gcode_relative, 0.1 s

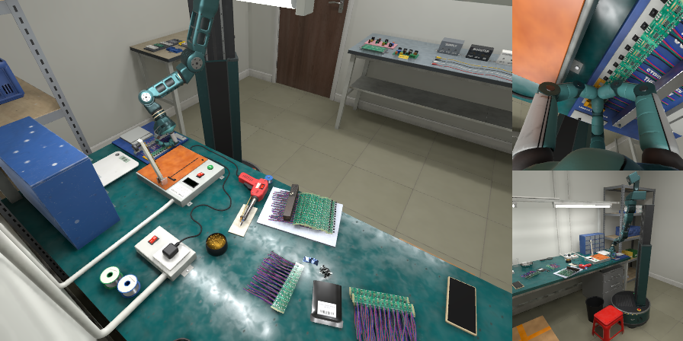R 253 -271 771, -4 4 -100, -73 -68 0, 2, tips 0 -9 136, 8 5 136, -8 4 136. Base. Camera 1396 -67 1560, -74 14 -66, 19 98 0

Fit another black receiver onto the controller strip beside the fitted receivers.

G91 G1 X0.0 Y0.2 Z-0.4 A0.0 B0.0 C0.0 S0.0
